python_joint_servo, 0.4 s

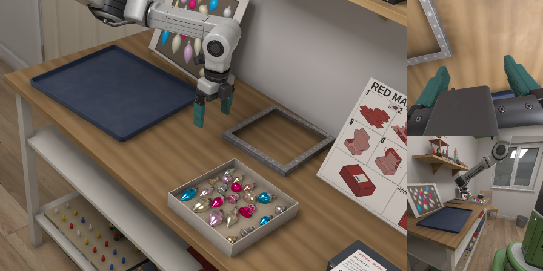R joints -14 53 81 80 -52 -91 25, 749 -273 109, 0 0 -100, -100 -5 0, 94. Torso joints 549. Base. Camera -292 -1285 1087, 57 57 -59, 75 -66 9
arm.servo_j([-0.245, 0.924, 1.417, 1.397, -0.910, -1.584, 0.430])
arm.gripper.move(0.094)
torso.move(0.549)
base.move(0.000, 0.000, 0.000)

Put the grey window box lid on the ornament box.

arm.servo_j([-0.303, 0.994, 1.374, 1.175, -0.966, -1.510, 0.674])
